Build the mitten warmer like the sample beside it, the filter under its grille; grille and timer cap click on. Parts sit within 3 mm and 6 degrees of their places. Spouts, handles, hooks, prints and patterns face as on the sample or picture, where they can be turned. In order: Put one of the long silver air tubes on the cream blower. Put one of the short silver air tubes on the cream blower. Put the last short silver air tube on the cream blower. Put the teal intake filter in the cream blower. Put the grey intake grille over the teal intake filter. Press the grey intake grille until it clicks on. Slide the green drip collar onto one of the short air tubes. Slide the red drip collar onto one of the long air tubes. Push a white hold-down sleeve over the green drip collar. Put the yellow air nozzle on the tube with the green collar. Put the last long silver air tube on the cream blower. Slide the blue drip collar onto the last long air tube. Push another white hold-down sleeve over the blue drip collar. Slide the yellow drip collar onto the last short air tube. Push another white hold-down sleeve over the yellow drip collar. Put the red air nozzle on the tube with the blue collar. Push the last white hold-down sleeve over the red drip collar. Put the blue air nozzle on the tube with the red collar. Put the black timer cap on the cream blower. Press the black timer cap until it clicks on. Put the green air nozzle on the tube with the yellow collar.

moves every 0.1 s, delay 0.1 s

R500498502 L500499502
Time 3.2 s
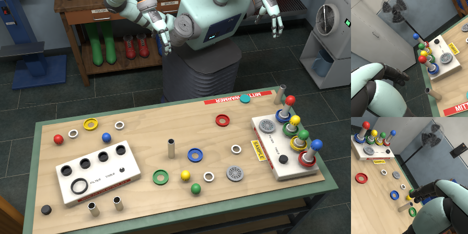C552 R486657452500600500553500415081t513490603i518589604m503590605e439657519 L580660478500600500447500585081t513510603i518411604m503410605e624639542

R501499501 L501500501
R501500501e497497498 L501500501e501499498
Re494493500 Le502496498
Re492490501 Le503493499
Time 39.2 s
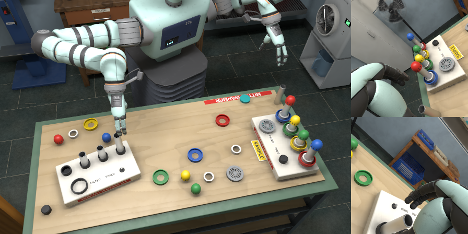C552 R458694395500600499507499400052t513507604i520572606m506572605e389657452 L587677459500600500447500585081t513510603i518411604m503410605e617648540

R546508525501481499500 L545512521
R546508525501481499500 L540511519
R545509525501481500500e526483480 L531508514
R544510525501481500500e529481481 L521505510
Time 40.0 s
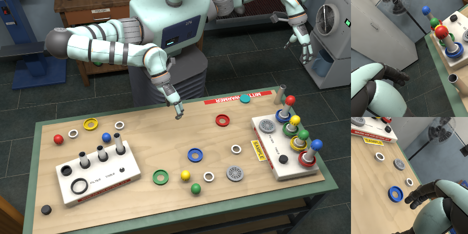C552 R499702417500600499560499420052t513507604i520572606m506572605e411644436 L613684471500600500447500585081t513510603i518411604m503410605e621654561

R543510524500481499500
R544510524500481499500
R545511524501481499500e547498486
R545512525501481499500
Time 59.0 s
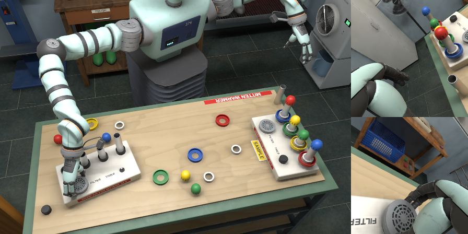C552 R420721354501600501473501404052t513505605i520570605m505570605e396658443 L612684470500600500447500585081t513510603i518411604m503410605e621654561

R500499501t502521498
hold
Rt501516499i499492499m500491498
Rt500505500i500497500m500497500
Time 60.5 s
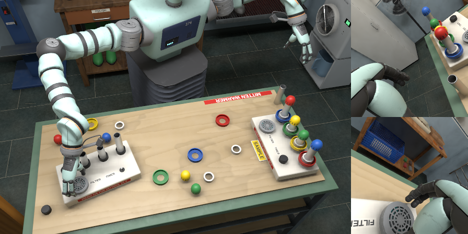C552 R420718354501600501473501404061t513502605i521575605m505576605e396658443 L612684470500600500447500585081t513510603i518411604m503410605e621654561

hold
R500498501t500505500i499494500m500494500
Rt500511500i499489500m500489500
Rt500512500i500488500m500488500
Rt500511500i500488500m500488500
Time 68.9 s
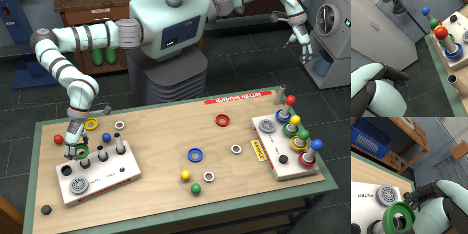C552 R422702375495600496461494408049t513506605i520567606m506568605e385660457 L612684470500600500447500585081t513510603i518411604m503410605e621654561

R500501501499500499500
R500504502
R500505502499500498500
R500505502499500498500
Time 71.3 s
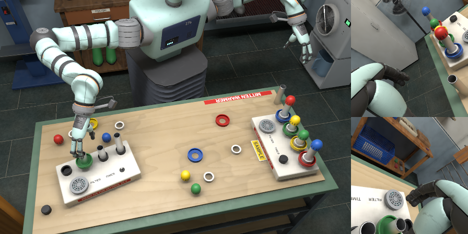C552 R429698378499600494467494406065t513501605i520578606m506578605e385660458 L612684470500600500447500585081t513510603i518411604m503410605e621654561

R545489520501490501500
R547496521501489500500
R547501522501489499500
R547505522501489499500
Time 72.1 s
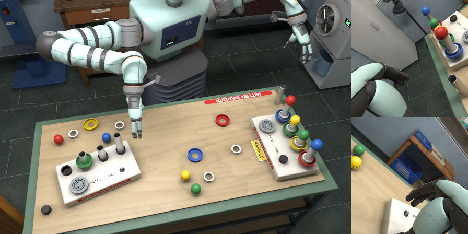C552 R470698396499600496500496400065t513501605i520578606m506578605e397653444 L612684470500600500447500585081t513510603i518411604m503410605e621654561

R545511521501487500500
R545511520501487500500
R545512521501488499500
R545513521501488499500
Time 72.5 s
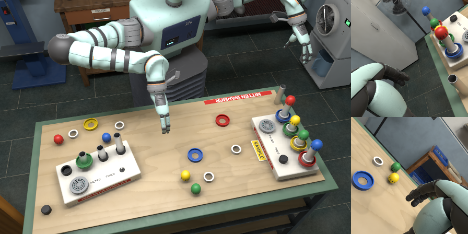C552 R491704405499600497520497402065t513501605i520578606m506578605e410648434 L612684470500600500447500585081t513510603i518411604m503410605e621654561

R544514520501488500500
R545513520501488499500
R545513520501488499500e543501485
R544514520501488499500e545503488
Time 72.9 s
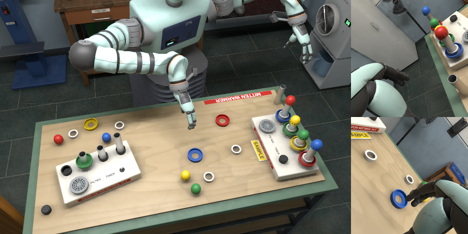C552 R511711414499600498537498407065t513501605i520578606m506578605e429647425 L612684470500600500447500585081t513510603i518411604m503410605e621654561

R544514520501489499500e546506490
R544514520501490499500
R544514520501490499500
R541515518500491499500
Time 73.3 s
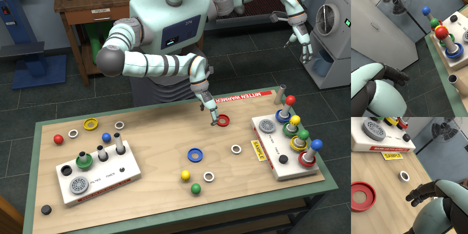C552 R531718423499600499552500415065t513501605i520578606m506578605e449649421 L612684471500600500447500585081t513510603i518411604m503410605e621654561

R534515515500493499500
R522514509500495499500
R510511504500497499500
R503504502
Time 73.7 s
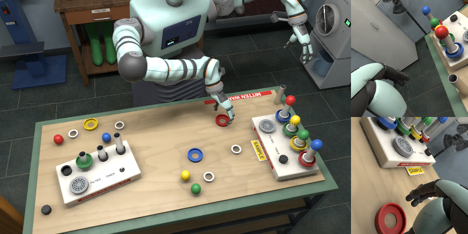C552 R545725429499600500560500420065t513501605i520578606m506578605e465654421 L613684471500600500447500585081t513510603i518411604m503410605e621654561

R499500501
hold
hold
hold
hold
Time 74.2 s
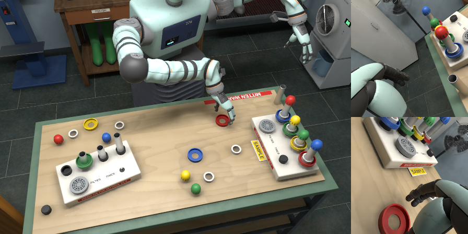C552 R545726429500600500561500420065t513501605i520578606m506578605e466656421 L613684471500600500447500585081t513510603i518411604m503410605e621654561

R498498499
hold
hold
R499504501
R499508501t500503500i500498500m500497500
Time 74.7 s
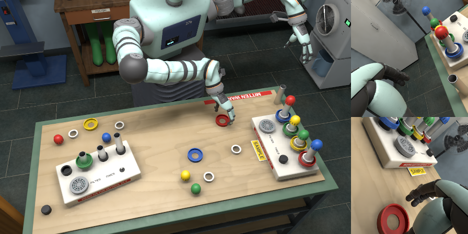C552 R545726429500600500561500420065t513501605i520578606m506578605e465656420 L612684471500600500447500585081t513510603i518411604m503410605e621654561

R499509500501500500500t500505500i500496500m500495500
R499509500t500505500
R499505501t500505500i500496500m500495500
Rt500505500i500496500m500495500
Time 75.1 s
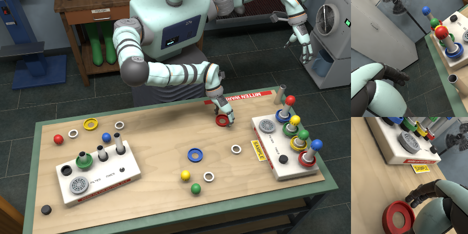C552 R545730429500600501561501420057t513505605i520575606m506574605e466659420 L613684471500600500447500585081t513510603i518411604m503410605e621654561

Rt500504500i500496500m500495500
Rt500499500i500496500m500500499
Rt500499500i500496500
Rt500505500i500499500m500497500
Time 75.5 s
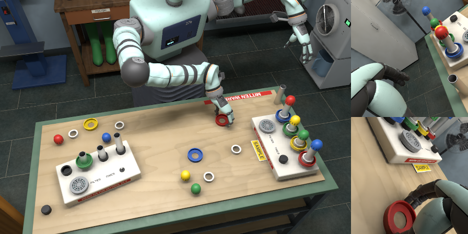C552 R545731429500600501561500420052t513507605i520571606m506571605e466659420 L613684471500600500447500585081t513510603i518411604m503410605e621654561

R498497500t500512500i499498500m500494500
R495491499t501517499i499496500m500493500
R489484497t501515499i499495500m500493499
R477479491500502500500i499493499m500492498
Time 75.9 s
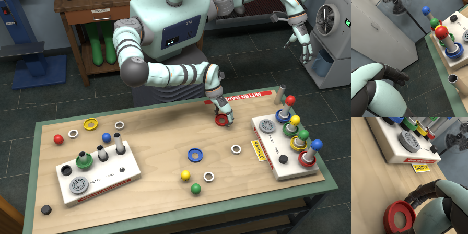C552 R545729429500600501561500420050t513508605i520570606m506570605e465658420 L613684471500600500447500585081t513510603i518411604m503410605e621654561

R465476486500503500500
R457475483500503500500
R454475482500503501500
R454476482500503501500
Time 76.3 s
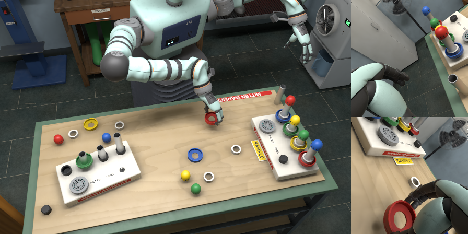C552 R531719423500600500558500418049t513508605i520570605m506570605e449652420 L613684471500600500447500585081t513510603i518411604m503410605e621654561

R454477481500504500500
R454477481500505501500
R454476481500504501500
R454476481500504501500
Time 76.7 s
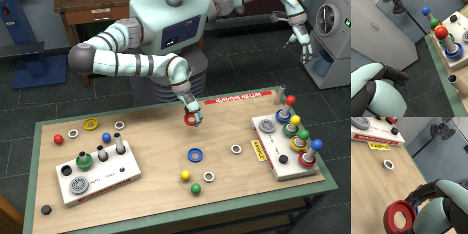C552 R511710414500600500553500415049t513508605i520570605m506570605e425649426 L612684471500600500447500585081t513510603i518411604m503410605e621654561

R453477481500505501500
R453478481500505501500
R453478481500504501500
R454479481500504501500
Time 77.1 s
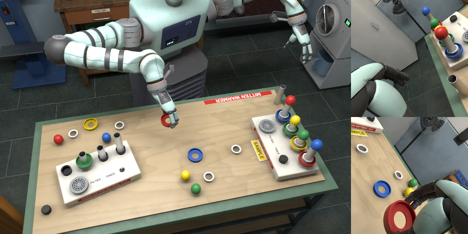C552 R490700405500600501547501412049t513508605i520570605m506570605e405651437 L612684471500600500447500585081t513510603i518411604m503410605e621654561

R454481481500504500500
R453483481500504500500t499514498i500494500
R452486481500504501500e481511521
R453492481500504501500
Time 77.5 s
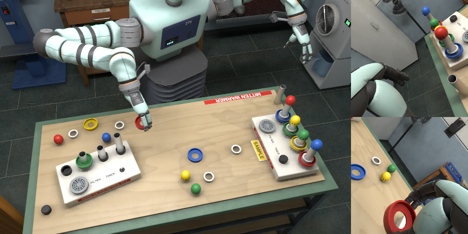C552 R469692396500600501542501409049t513508605i520570605m506570605e392654449 L612684470500600500447500585081t513510603i518411604m503410605e621654561

R457498483499503501500
R470504488499502501500
R484509494
R494506499
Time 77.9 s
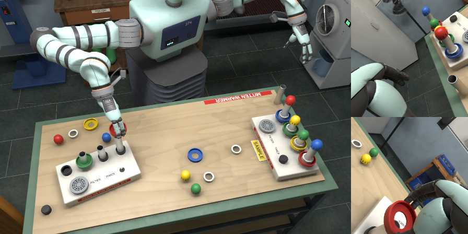C552 R451691389500600501538501408049t512508604i520570605m506570605e386658457 L612684470500600500447500585081t513510603i518411604m503410605e621654561

R499501501500501500500t502514499
R500499501
hold
hold
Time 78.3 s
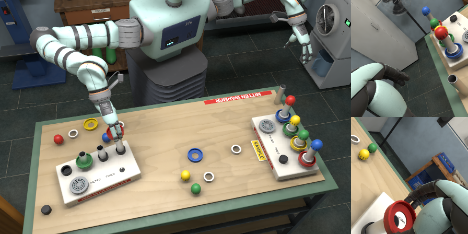C552 R450693388499600501537501407049t513508604i520570605m506570605e385658458 L612684470500600500447500585081t513510603i518411604m503410605e621654561

hold
R501498502
hold
hold
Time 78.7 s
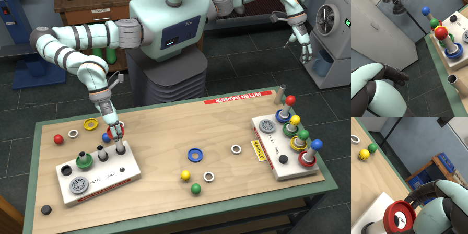C552 R450693388499600501537501407049t513508604i520570605m506570605e385658458 L612684470500600500447500585081t513510603i518411604m503410605e621654561

R500499502
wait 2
R500503501500500501500
R501508501
R501509501
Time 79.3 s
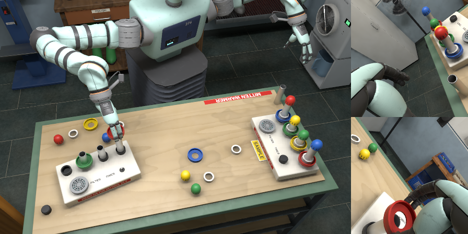C552 R450694388499600501537501407049t513508605i520570605m506570605e385658458 L612684470500600500447500585081t513510603i518411604m503410605e621654561

R500510502
R499518502
R499526501
R500529501
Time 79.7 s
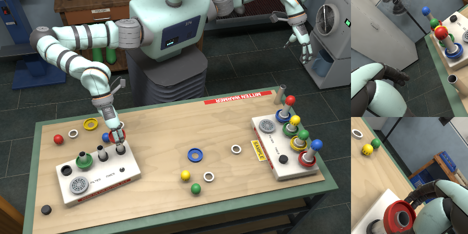C552 R450701388498600501537501407049t513508605i520570605m506570605e385658458 L612684470500600500447500585081t513510603i518411604m503410605e621654561

R500529501t500511499i499496500m499494499
R500522501t500504500i500499500m500498500
R500513502t500499500i500501500m500501500
R499505502t500499500i500501500
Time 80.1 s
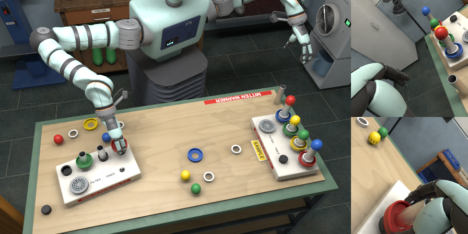C552 R450714388498600501537501407050t513508604i520570605m505570605e386658457 L612684470500600500447500585081t513510603i518411604m503410605e621654561

Rt500498500i500502500m500502500
R500498501t500498500i500502500m500502500
Rt500494500i500505500m500506500
Ri500506500
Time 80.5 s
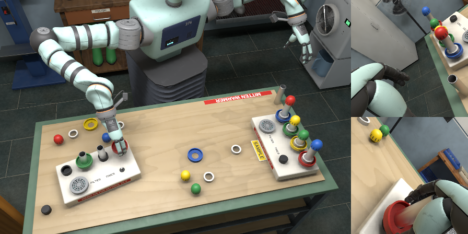C552 R450715389498600501537501407054t513506605i520572605m505572605e386658457 L612684470500600500447500585081t513510603i518411604m503410605e621654561

hold
hold
R504491502m500501500
R511484504t500503500i500498500m500497500
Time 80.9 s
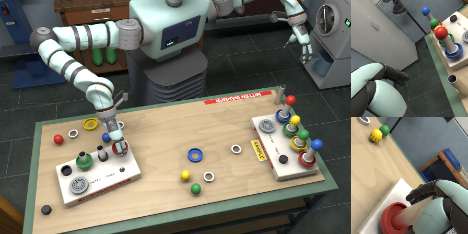C552 R450715388498600501537501407064t513501605i520578605m506577605e386658457 L612684470500600500447500585081t513510603i518411604m503410605e621654561

R525484508t500509500i500492500m500495500
R540487510t500505500i500490500m500495500
R549492508t500504500i500496500m500495500
R553498505t500504500i500497500m500495500
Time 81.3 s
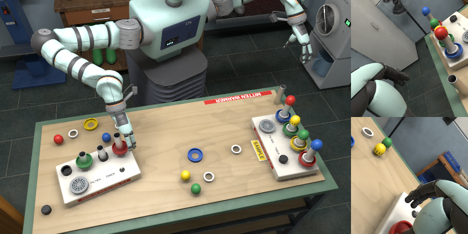C552 R461710391498600501537501407054t513506605i520571605m505573605e390657451 L612684471500600500447500585081t513510603i518411604m503410605e621654561

R554502500t500502500m500499500e539488462
R552504496499499499500t500507500i499496500m500498500e544487465
R551505492t500499500i499500500m500499500
R550508488t500505500i500497500m500496500
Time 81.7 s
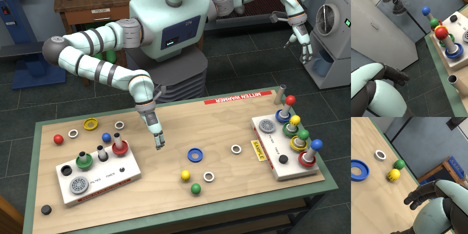C552 R485710391498600501538501407047t513510605i520568606m505570605e406652435 L612684470500600500447500585081t513510603i518411604m503410605e621654561

R549509482t500499500i500501500m500499500
R547510478499500499500
R544511475t500499500i500501500
R541511472
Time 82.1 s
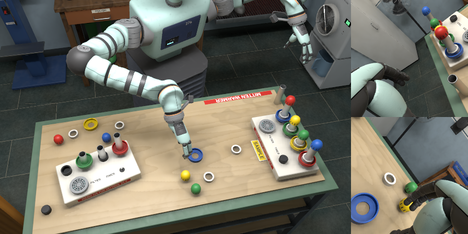C552 R507715383498600501538501407044t513511605i520568606m505568605e428652424 L612684470500600500447500585081t513510603i518411604m503410605e621654561

R537513469e547515488
R531515469e542516492
R520515478
R509513488
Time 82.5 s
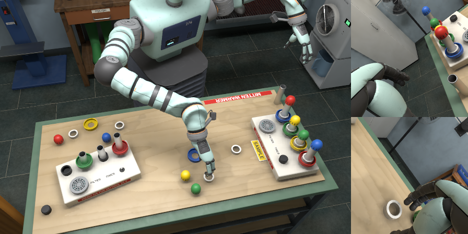C552 R525722370498600501538501407045t513511605i520568606m505568605e449658418 L612684471500600500447500585081t513510603i518411604m503410605e621654561

R501508494
R498502498499500499500
hold
hold
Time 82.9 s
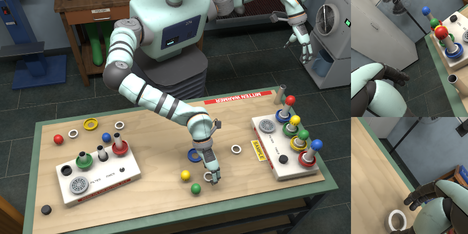C552 R527726367499600500538500407045t513511605i520568606m505568605e452661418 L612684471500600500447500585081t513510603i518411604m503410605e621654561

R499498501
hold
R499501501
R498506500500500499500
R498509500t500505500i500495500m500495500
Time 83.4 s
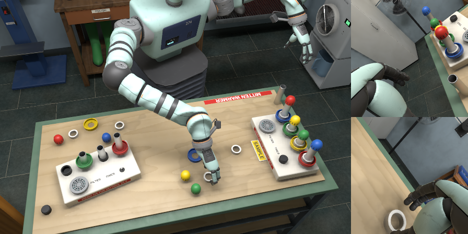C552 R527726367499600500538500407045t513511605i520568606m505568605e452661418 L612684471500600500447500585081t513510603i518411604m503410605e621654561

R498510501
R499507501t500505500i500495500m500495500
Rt500505500i500494500m500495500
R499499501i500494500m500495500
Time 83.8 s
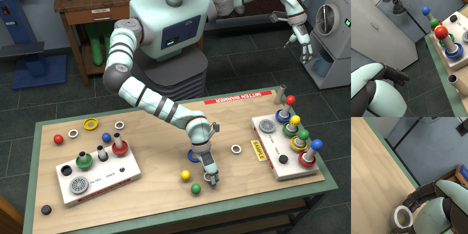C552 R527731367500600500538500407036t513515605i520563606m505564605e452663417 L612684470500600500447500585081t513510603i518411604m503410605e621654561

Rt500504500i500494500m500495500
Rt500503499i500498499m500499499
Rt500510498i499496499m500497499
Rt501516496i499494498m500495498
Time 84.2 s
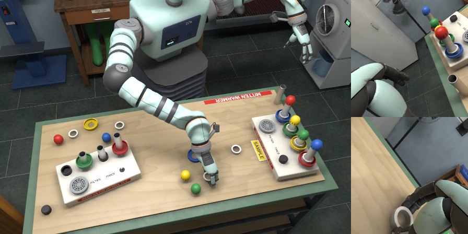C552 R527731367500600500538500407031t513516605i520559606m505560605e452663417 L612684471500600500447500585081t513510603i518411604m503410605e621654561

Rt501518496i499492498m500493498
R499497501t502517496i499491498m500492498
R499490501
R498482501
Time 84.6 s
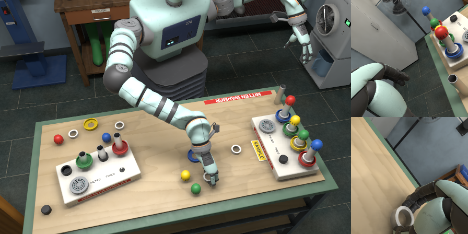C552 R527731367500600500538500407029t513518604i520559605m506560605e452663417 L612684471500600500447500585081t513510603i518411604m503410605e621654561

R490473502500501500500
R481466503500503500500
R468467504500505500500
R458472504500507500500
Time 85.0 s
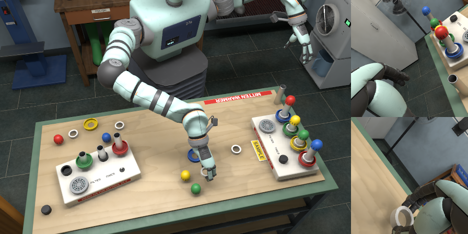C552 R523720367500600500536500407029t513518604i520559605m506560605e447658418 L612684470500600500447500585081t513510603i518411604m503410605e621654561

R453478505499509501500
R451481505499509501500e466488512
R451484505500509501500e466490514
R450485505500510501500
